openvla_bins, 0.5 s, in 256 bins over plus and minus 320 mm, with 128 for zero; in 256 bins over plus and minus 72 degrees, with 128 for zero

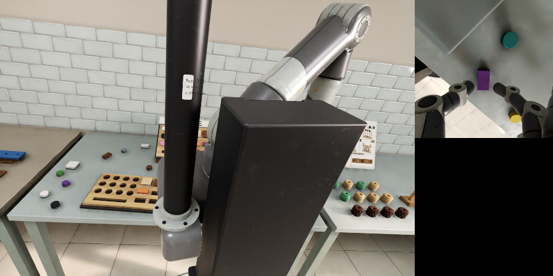R 297 284 892, -8 85 52, 67 -34 66, 33, tips 0 -29 176, 30 122 159, 0 27 178, -30 122 159. Base. Camera 689, 11 -87 -48

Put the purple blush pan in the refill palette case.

127 132 132 128 128 128 55 128 128 128 128 128 128 128 128 128 128 128 128 128 128 128
